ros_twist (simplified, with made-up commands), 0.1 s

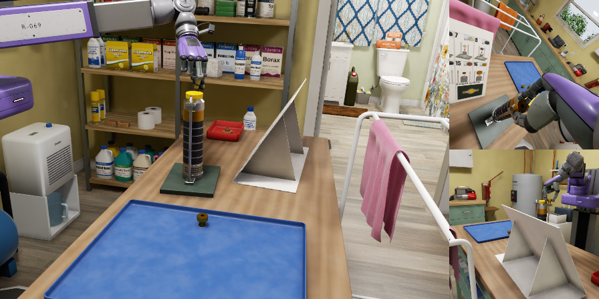R 620 265 285, -1 0 -100, 55 -84 0, 24, tips 16 26 122, 24 65 123, 6 65 122, -8 27 65, -17 31 57. Base. Camera 908 -838 503, -17 92 -34, 98 19 5

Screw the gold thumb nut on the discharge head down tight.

twist: {linear: {x: -0.008, y: 0.000, z: -0.003}, angular: {x: 0.00, y: 0.04, z: 1.95}}
gripper: {position: 0.035}
thumb: {thumb_x: 0.000, thumb_y: 0.000, thumb_z: 0.000}
index: {index_x: -0.002, index_y: 0.035, index_z: -0.004}
middle: {middle_x: 0.000, middle_y: 0.017, middle_z: 0.001}
ring: {ring_x: -0.004, ring_y: 0.016, ring_z: 0.038}
little: {little_x: -0.007, little_y: 0.000, little_z: 0.022}
cmd_vel: {linear: {x: 0.000, y: 0.000}, angular: {z: 0.00}}
